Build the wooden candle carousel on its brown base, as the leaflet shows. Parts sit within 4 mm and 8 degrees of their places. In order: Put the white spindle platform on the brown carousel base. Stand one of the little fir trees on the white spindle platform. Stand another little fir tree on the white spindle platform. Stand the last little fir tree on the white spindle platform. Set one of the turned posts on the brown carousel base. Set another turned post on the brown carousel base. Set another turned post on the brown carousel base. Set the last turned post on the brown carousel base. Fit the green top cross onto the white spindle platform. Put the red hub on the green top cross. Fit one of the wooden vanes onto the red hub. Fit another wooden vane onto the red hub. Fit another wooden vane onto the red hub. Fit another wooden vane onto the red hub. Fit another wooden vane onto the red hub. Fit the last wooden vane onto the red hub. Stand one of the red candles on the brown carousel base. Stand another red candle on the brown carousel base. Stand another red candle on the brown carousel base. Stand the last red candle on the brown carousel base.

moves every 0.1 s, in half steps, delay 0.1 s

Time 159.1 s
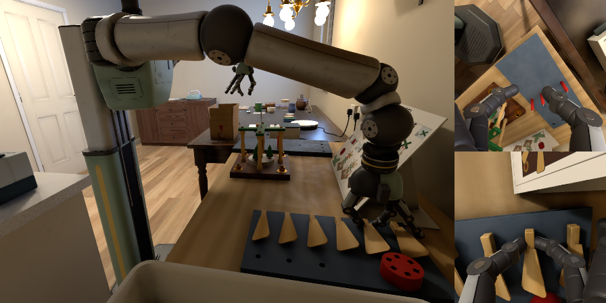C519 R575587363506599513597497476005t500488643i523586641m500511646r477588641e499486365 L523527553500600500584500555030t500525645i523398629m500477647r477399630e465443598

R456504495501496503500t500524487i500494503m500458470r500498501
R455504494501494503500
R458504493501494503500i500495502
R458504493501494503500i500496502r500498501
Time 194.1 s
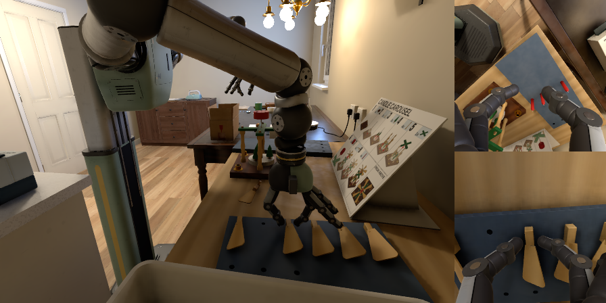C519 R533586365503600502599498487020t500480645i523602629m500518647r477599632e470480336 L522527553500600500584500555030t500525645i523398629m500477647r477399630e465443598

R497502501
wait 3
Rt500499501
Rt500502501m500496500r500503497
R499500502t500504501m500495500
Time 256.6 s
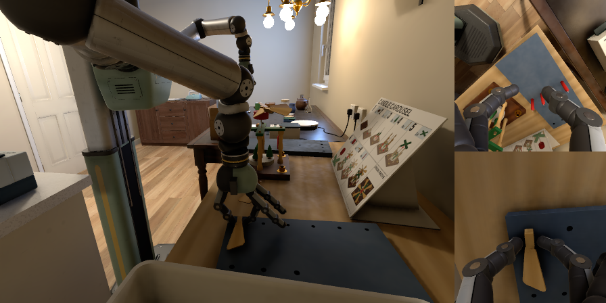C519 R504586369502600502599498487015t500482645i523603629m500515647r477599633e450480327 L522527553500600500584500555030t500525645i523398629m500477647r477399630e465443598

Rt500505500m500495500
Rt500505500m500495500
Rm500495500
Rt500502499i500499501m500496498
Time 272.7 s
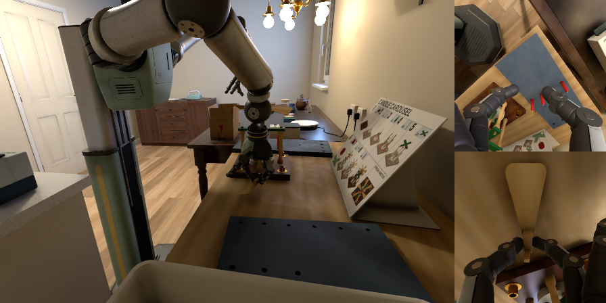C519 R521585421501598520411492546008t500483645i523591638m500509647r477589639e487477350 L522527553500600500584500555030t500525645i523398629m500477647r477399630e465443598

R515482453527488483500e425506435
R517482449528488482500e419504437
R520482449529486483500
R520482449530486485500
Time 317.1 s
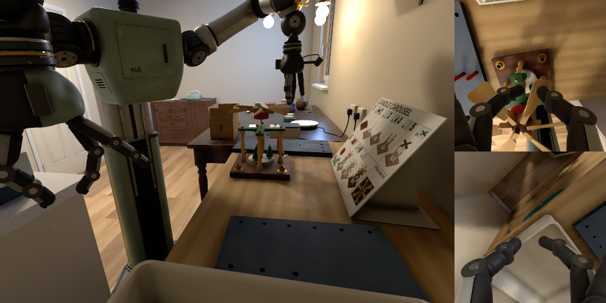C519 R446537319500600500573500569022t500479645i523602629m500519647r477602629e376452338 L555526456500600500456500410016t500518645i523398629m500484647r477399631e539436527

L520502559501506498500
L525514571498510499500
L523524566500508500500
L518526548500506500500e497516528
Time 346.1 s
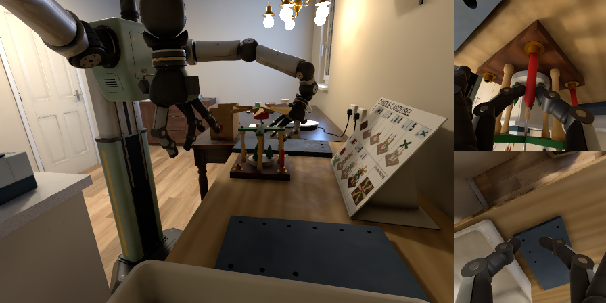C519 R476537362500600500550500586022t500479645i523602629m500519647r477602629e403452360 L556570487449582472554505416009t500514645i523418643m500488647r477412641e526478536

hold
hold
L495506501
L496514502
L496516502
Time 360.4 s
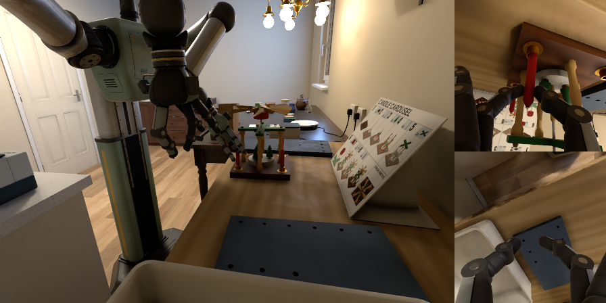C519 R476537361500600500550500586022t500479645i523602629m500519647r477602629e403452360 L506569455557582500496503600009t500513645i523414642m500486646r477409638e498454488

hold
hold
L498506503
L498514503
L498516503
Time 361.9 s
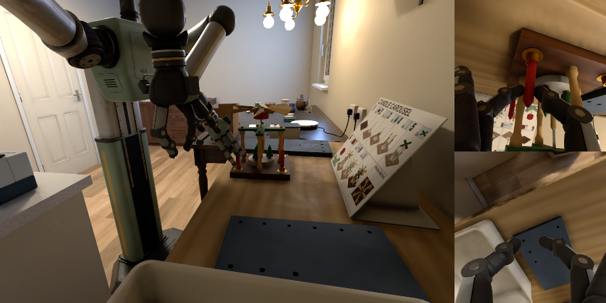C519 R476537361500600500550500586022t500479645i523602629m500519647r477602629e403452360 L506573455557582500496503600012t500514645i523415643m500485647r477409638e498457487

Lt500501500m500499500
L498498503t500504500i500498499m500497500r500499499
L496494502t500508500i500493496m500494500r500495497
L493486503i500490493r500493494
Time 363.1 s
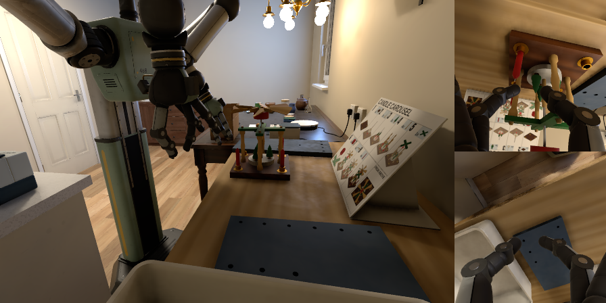C519 R476537361500600500550500586022t500479645i523602629m500519647r477602629e403452360 L499557465547588491512504599026t500523645i523401632m500479647r477401632e505442503

L499466572508536526500r500496496
L504468566509536524500i500499499r500499499e531484652
L510472565510536522500r500498498e518492647
L515478568511538521500e510502642
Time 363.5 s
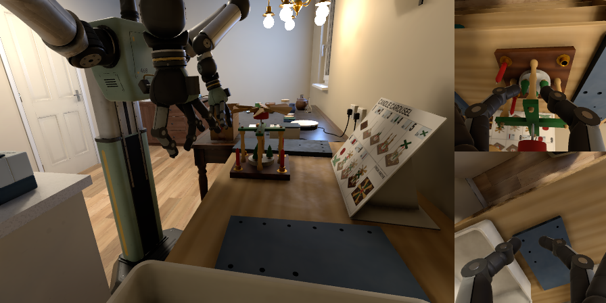C519 R476537361500600500550500586022t500479645i523602629m500519647r477602629e403452360 L499550482524596485541504591026t500523645i523397629m500479647r477400631e516435543

L524484573511542516500e501512629
L530492577509544512500
L540500580505542508500e495552628
L551506585503542502500e493580631
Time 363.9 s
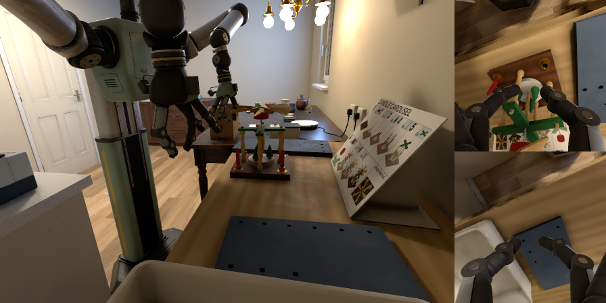C519 R476537361500600500550500586022t500479645i523602629m500519647r477602629e403452360 L504547497508599487567504574026t500523645i523398629m500479647r477399631e515441573

L564514583499538497500e479578623
L575520581496534495500e466576617
L579520574494530494500e461568595
L580522569494528494500e460556577
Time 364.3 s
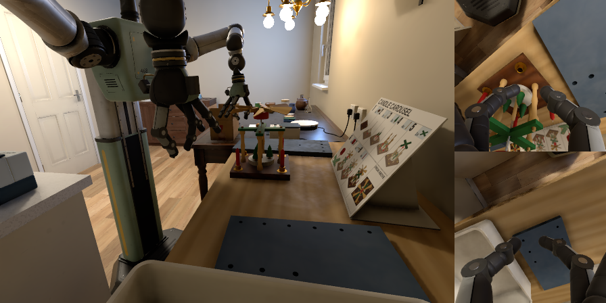C519 R476536362500600500550500586022t500479645i523602629m500519647r477602629e403452360 L519551515505598483584505554026t500523645i523398629m500479647r477399631e509458599

L584524565494528494500e466546556
L584524563494528494500e472542542
L584524563493528496500e480532530
L584524565493528496500e487520518
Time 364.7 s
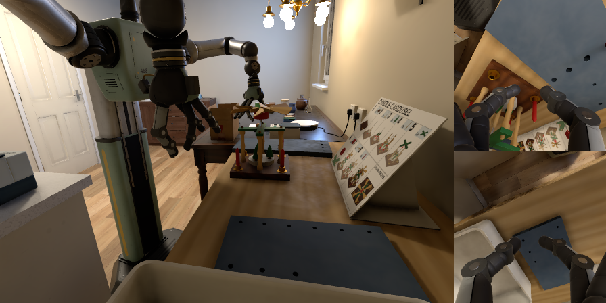C519 R476537362500600500550500586022t500479645i523602629m500519647r477602629e403452360 L537556529504597477594505535026t500523645i523398629m500479647r477399631e502467609

L583524567490528494500e489520514
L580524569485528493500e491520511
L577524573482528496500e500516504
L573524572479526496500
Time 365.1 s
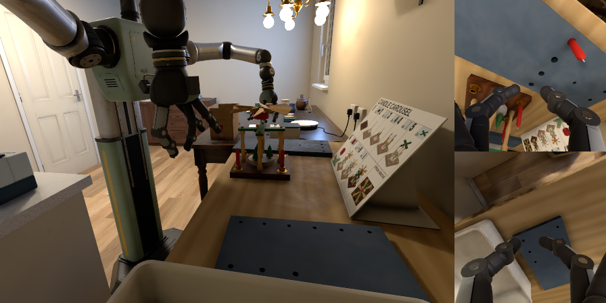C519 R476536362500600500550500586022t500479645i523602629m500519647r477602629e403452360 L555562543500594467599505514026t500523645i523398629m500479647r477399631e500471612

L563526562479522496500
L549526546483518497500
L527526521489510498500
L509524501
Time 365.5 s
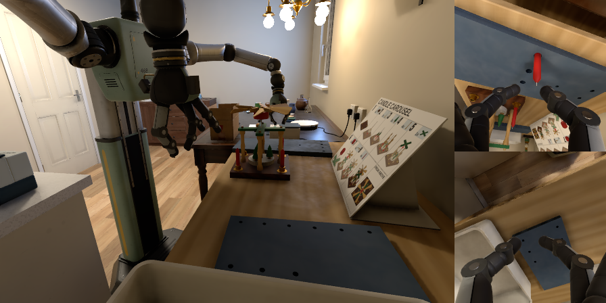C519 R476536362500600500550500586022t500479645i523602629m500519647r477602629e403452360 L568568555495589454600504498026t500523645i523398629m500479647r477399631e504474608

L499514495
L497502498
hold
hold
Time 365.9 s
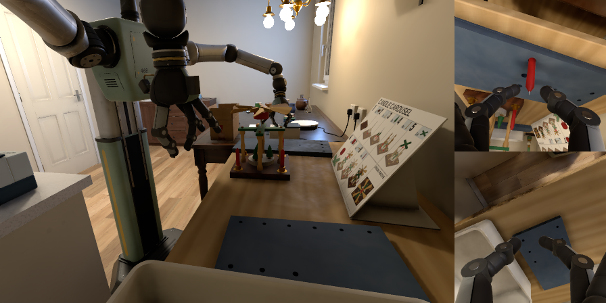C519 R476536362500600500550500586022t500479645i523602629m500519647r477602629e403452360 L569571554495588453600504498026t500523645i523398629m500479647r477399631e504475607

L498498499
hold
L498498496
hold
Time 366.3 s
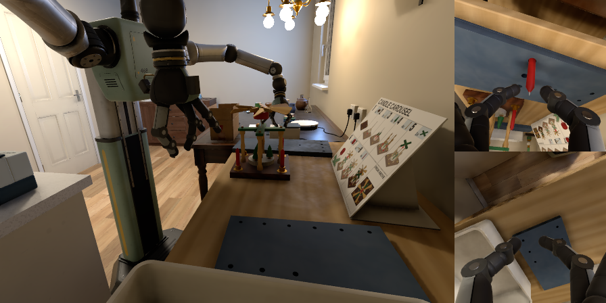C519 R476536362500600500550500586022t500479645i523602629m500519647r477602629e403452360 L569571554495588453600504498026t500523645i523398629m500479647r477399631e504475607

hold
hold
L497516489500502500500
L495534481498502499500
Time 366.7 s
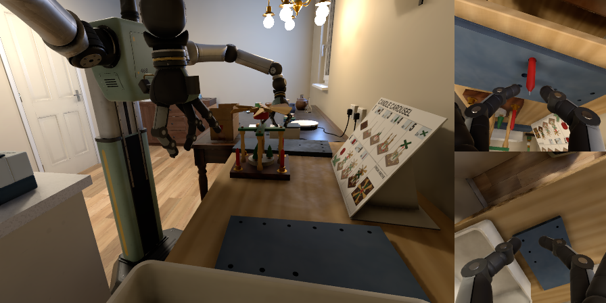C519 R476536362500600500550500586022t500479645i523602629m500519647r477602629e403452360 L568572553495588453600504497026t500523645i523398629m500479647r477399631e505475606

L495532481
L497522486
L497510493
L498502499501500498500
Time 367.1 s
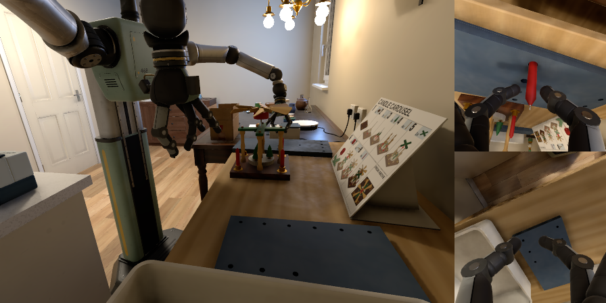C519 R476537362500600500550500586022t500479645i523602629m500519647r477602629e403452360 L568578550495588453600504497026t500523645i523398629m500479647r477399631e506477605

hold
L497498501
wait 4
L496498502
hold
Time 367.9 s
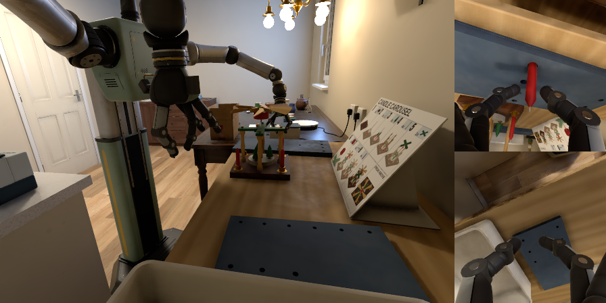C519 R476536362500600500550500586022t500479645i523602629m500519647r477602629e403452360 L568578550496588453600503497026t500523645i523398629m500479647r477399631e506477605

hold
hold
L501498498t500495500m500504500r500498498
Lt500494500m500505500
Lm500505500
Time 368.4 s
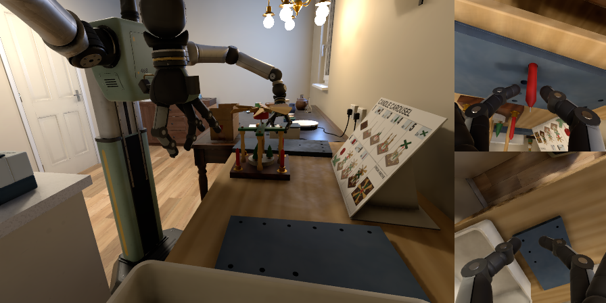C519 R476536362500600500550500586022t500479645i523602629m500519647r477602629e403452360 L568578550496588453600503497023t500521645i523398629m500480647r477399631e506477605

Lt500494500m500505500r500498498
Lt500494500m500505500
Lt500494500m500505500
Lt500494500m500506500
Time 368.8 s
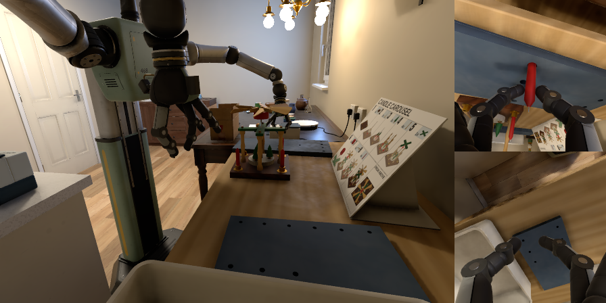C519 R476536362500600500550500586022t500479645i523602629m500519647r477602629e403452360 L568578550496588453600503497012t500515645i523398629m500485647r477400631e506477605

Lt500497499i500501501m500505498r500498498
L498498499t500495497i500505504m500510495r500501501
Li500506505r500504503
Lt500492497i500506505m500511496r500505504
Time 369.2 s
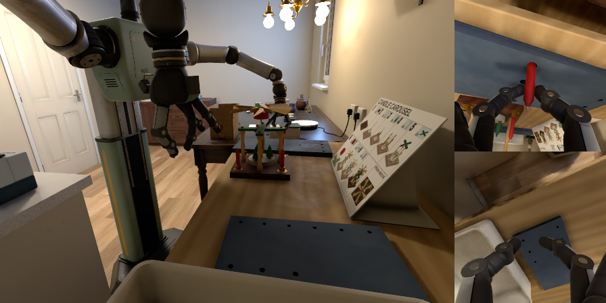C519 R476536362500600500550500586022t500479645i523602629m500519647r477602629e403452360 L568578550496588453600503497009t500514645i523400631m500487647r477401633e507477605

Li500506505r500505504
Li500506505r500506504
L497496501i500507505
L497486501i500507504r500503502
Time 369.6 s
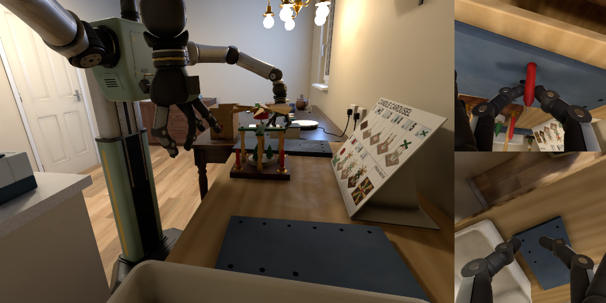C519 R476536362500600500550500586022t500479645i523602629m500519647r477602629e403452360 L569578550496588453600503497009t500513645i523407637m500486647r477408638e506477605

L497474501i500504503r500504503
L498466499i500505503r500505503
L497462498r500503502
L485462486i500501500r500500499
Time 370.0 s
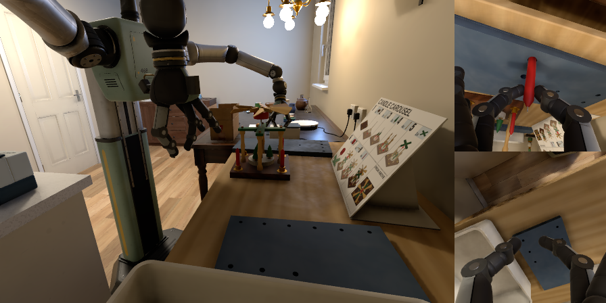C519 R476536362500600500550500586022t500479645i523602629m500519647r477602629e403452360 L568573550496588453600503497009t500513645i523413641m500486647r477413641e505475606

L468466471i500501500r500501500
L448474450500498500500i500502501
L430482430i500503502r500505502
L422486420499496502500
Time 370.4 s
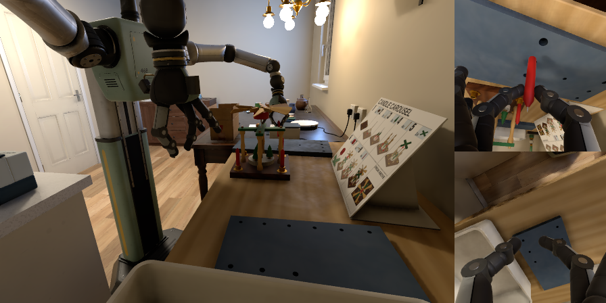C519 R476536362500600500550500586022t500479645i523602629m500519647r477602629e403452360 L560567542496588453600503498009t500513645i523416642m500486647r477414641e501475611

L421490419
L421492419499498502500
L422492420498496499500
L421494422498496499500i500499499
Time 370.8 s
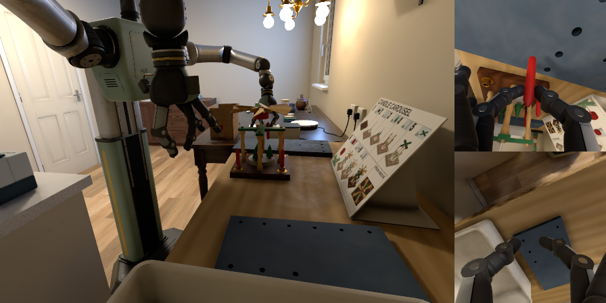C519 R476536362500600500550500586022t500479645i523602629m500519647r477602629e403452360 L543565524497588453600504500009t500513645i523417643m500486647r477418643e500476612

L421494422499498502500
L422496420499498502500e531492468
L423498423i500501500
L433500433500498500500
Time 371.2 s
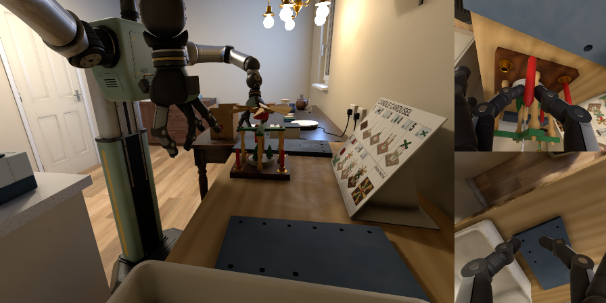C519 R476536362500600500550500586022t500479645i523602629m500519647r477602629e403452360 L526564506498588453600504503009t500513645i523416642m500486647r477418643e505475606

L447504449
L464510467497498501500
L479512480
L488510493
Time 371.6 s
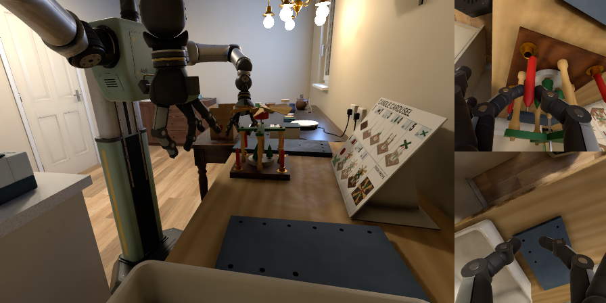C519 R476537361500600500550500586022t500479645i523602629m500519647r477602629e403452360 L517566496499588453600504504009t500513645i523418643m500486647r477418643e510476600

hold
hold
hold
hold
L497504501
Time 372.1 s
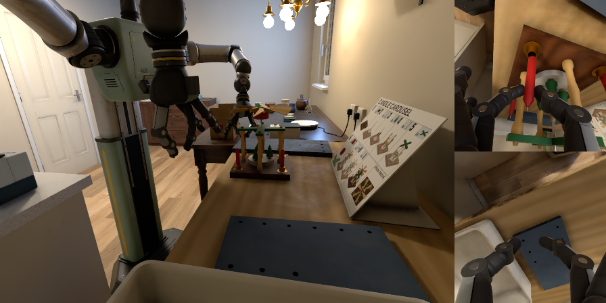C519 R476537362500600500550500586022t500479645i523602629m500519647r477602629e403452360 L516567496498588452600504504009t500513645i523418643m500486647r477418643e510477600

L497508501
L497508501
L497506501
L497506501
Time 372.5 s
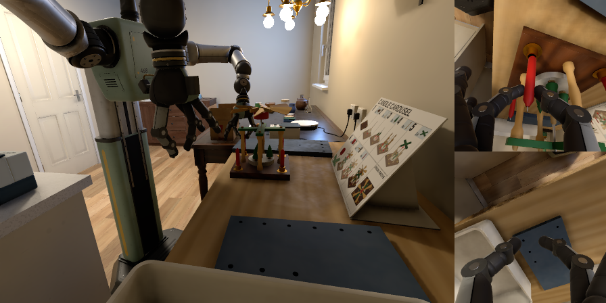C519 R476537362500600500550500586022t500479645i523602629m500519647r477602629e403452360 L516569495498588452600504504009t500513645i523418643m500486647r477418643e511477599

L497506501
hold
hold
hold
L499508502
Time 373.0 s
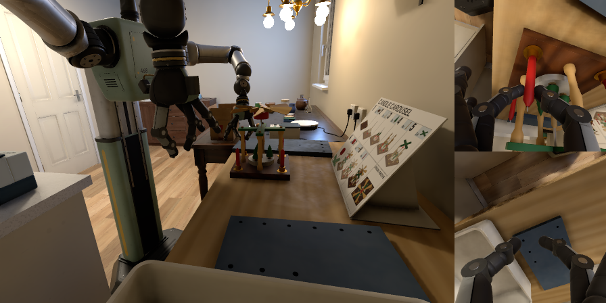C519 R476537362500600500550500586022t500479645i523602629m500519647r477602629e403452360 L515570495498588452600504504009t500513645i523418643m500486647r477418643e511478599

L499516502
L499516502
L499510502
L499504502
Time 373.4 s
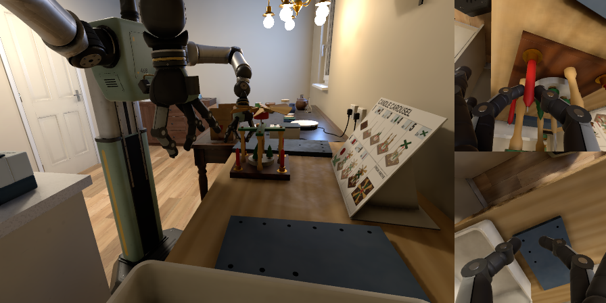C519 R476537362500600500550500586022t500479645i523602629m500519647r477602629e403452360 L516573496498588452600504504009t500513645i523418643m500486647r477418643e511479599

L497502501
L497500501
hold
Lt500495498m500508497
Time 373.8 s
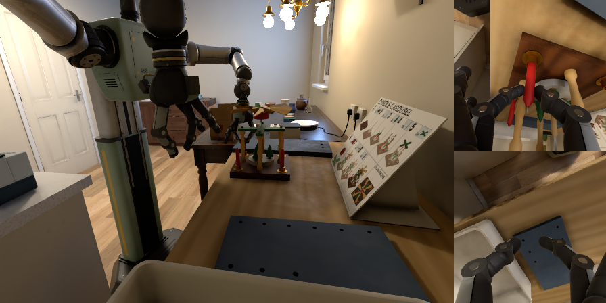C519 R476537362500600500550500586022t500479645i523602629m500519647r477602629e403452360 L516573495498588452600504504009t500513645i523418643m500486647r477418643e511480599

Lt500498499m500503499
L499500502t500501500m500499500
hold
Lt500501500m500499500
Lt500501500
L497498501t500503500m500497500
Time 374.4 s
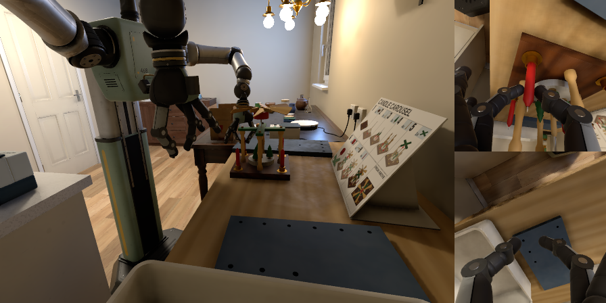C519 R476537362500600500550500586022t500479645i523602629m500519647r477602629e403452360 L516573496498588452600504504013t500515646i523418643m500484647r477418643e511480599

L498494503t500508500i500493496m500494500r500493496
L499484506t500510499i500488493m500491499r500489494e499488502
L498466515t500512499i500487492m500490499r500488493
L500450523t500512500i500489492m500489500r500487491
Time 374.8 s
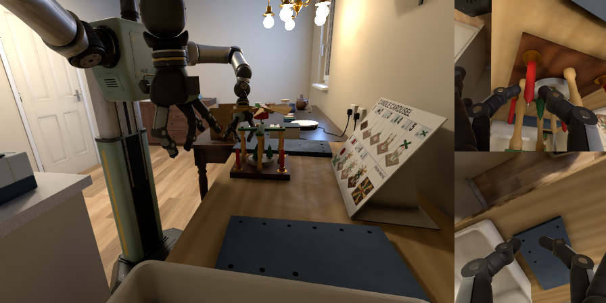C519 R476537362500600500550500586022t500479645i523602629m500519647r477602629e403452360 L515570497498588452600504504029t500523645i523408637m500477647r477409638e510477601

L503446523503500499500t500512500i500490493m500488500
L505448519507500500500t500513500i500493494m500488500r500492494
L512440526513500498500t500512500i500495496m500489500
L524428538520502498500m500493500r500497498
